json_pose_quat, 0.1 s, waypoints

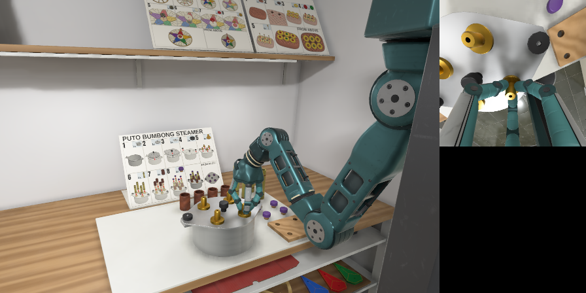R 405 228 131, -2 2 -100, -57 -82 -1, 14, tips 0 -17 151, 11 6 150, -14 8 150. Base. Camera -419 351 573, 96 -4 -28, -4 -100 2
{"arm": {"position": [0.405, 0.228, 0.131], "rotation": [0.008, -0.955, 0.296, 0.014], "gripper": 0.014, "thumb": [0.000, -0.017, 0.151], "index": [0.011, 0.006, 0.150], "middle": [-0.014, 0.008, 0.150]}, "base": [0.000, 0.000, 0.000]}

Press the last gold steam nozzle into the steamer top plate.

{"arm": {"position": [0.404, 0.228, 0.129], "rotation": [0.004, -0.955, 0.297, 0.014], "gripper": 0.013, "index": [0.011, 0.006, 0.149], "middle": [-0.014, 0.007, 0.150]}}
